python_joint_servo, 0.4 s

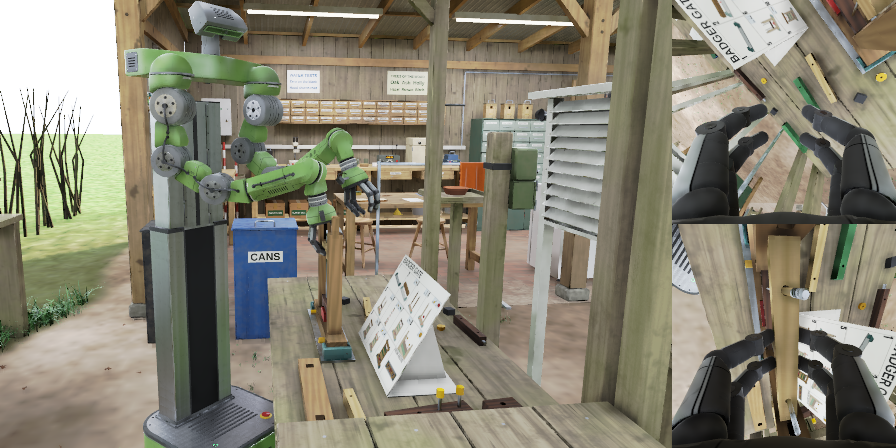R joints -30 -4 52 59 144 117 126, 501 60 982, 15 16 -98, 69 69 22, 18, tips 19 -16 145, 18 18 147, -18 18 147, -18 -16 146. L joints 5 -27 69 83 130 127 128, 511 254 1089, 39 11 -91, -92 2 -39, 37, tips 19 27 146, 18 -27 146, -18 -27 146, -18 28 146. Torso joints 838. Base. Camera 1523 -1254 1364, -59 78 -18, 80 60 1
right.servo_j([-0.519, -0.073, 0.912, 1.038, 2.514, 2.048, 2.205])
right.gripper.move(0.018)
right.move_thumb(0.019, -0.016, 0.145)
right.move_index(0.018, 0.018, 0.147)
right.move_middle(-0.018, 0.018, 0.147)
right.move_ring(-0.018, -0.016, 0.146)
left.servo_j([0.084, -0.478, 1.210, 1.451, 2.277, 2.215, 2.240])
left.gripper.move(0.037)
left.move_thumb(0.019, 0.027, 0.146)
left.move_index(0.018, -0.027, 0.146)
left.move_middle(-0.018, -0.027, 0.146)
left.move_ring(-0.018, 0.028, 0.146)
torso.move(0.838)
base.move(0.000, 0.000, 0.000)

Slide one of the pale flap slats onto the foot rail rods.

right.servo_j([-0.503, -0.104, 0.727, 1.103, 2.712, 1.711, 2.344])
right.gripper.move(0.004)
right.move_thumb(0.019, -0.008, 0.142)
right.move_index(0.018, 0.000, 0.140)
right.move_middle(-0.018, 0.001, 0.141)
right.move_ring(-0.018, -0.005, 0.143)
left.servo_j([0.084, -0.472, 1.208, 1.445, 2.277, 2.213, 2.241])
left.move_thumb(0.019, 0.028, 0.146)
left.move_middle(-0.018, -0.028, 0.146)
